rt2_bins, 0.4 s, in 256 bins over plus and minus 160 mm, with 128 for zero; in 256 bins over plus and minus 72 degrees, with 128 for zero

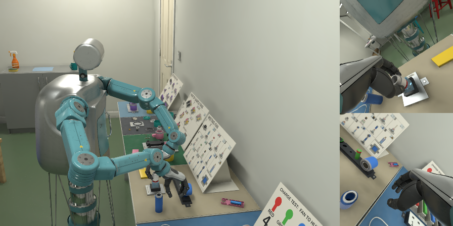R 482 -301 133, 0 0 -100, 97 26 0, 28, tips 16 25 124, 24 68 125, 6 68 125. L 389 -68 84, 0 0 -100, 92 40 0, 25, tips 14 -27 124, 24 -66 125, 7 -68 125. Base. Camera 440 -1494 920, 1 94 -34, 100 0 2

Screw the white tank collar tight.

0 128 128 128 128 128 128 180 128 128 128 128 128 128 128 128 128 128 128 128 128 128 129 221 127 149 135 130 117 131 129 116 133 128 128 128
